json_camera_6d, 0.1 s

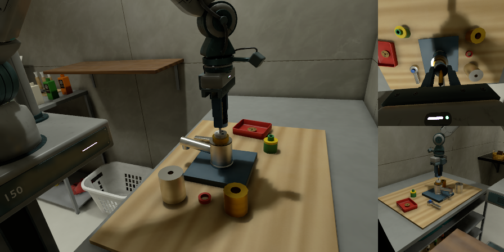R 78 -16 593, 10 91 41, -41 41 -81, 31. Base. Camera 392, -10 -91 -40
{"arm": {"position": [0.078, -0.016, 0.593], "rotation": [0.906, 0.090, -0.414, -0.412, 0.409, -0.814], "gripper": 0.031}, "base": [0.000, 0.000, 0.000]}

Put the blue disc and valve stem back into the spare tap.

{"arm": {"position": [0.075, -0.019, 0.600], "rotation": [0.906, 0.091, -0.413, -0.412, 0.410, -0.814], "gripper": 0.021}, "base": [0.000, 0.000, 0.000]}
